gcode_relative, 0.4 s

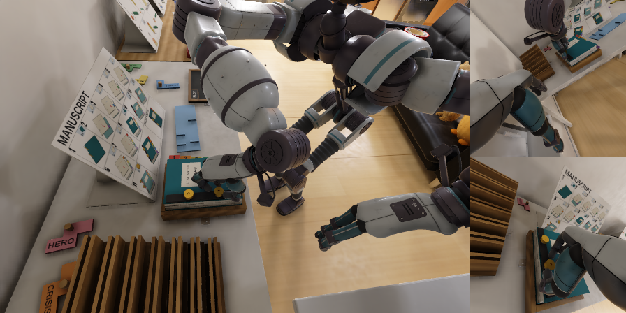R 670 214 83, 2 -4 -100, 65 -76 4, 17, tips 24 32 133, 25 84 135, 9 54 93. L 475 479 157, 0 0 -100, -92 39 0, 119, tips 22 14 152, 30 -130 154, 6 -130 154. Base. Camera 820 481 614, -37 -52 -77, -86 50 8

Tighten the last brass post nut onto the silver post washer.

T1 G91 G1 X2.4 Y1.3 Z1.0 A0.0 B0.1 C45.1 S17.0
